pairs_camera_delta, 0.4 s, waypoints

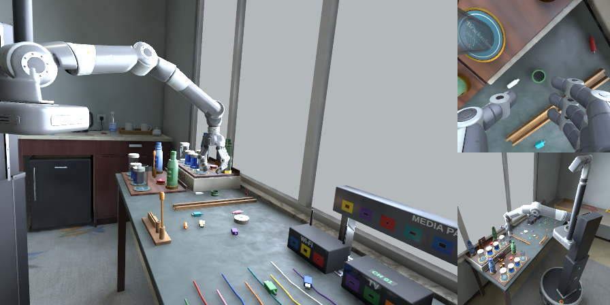R -79 76 1297, -3 99 14, 96 7 -27, 51, tips 0 -38 176, 30 36 178, 0 36 178, -30 36 178. Base. Camera 421, 8 -98 -15

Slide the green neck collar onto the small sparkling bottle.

position x=+11 y=+88 z=+12 rotation rx=+0.1 ry=+0.8 rz=+0.5 grip=+1 thumb thumb_x=+0 thumb_y=+0 thumb_z=+0 index index_x=+0 index_y=+0 index_z=+0 middle middle_x=+0 middle_y=+0 middle_z=+0 ring ring_x=+0 ring_y=+0 ring_z=+0 | base forward=+0 left=+0 turn_left=+0.0
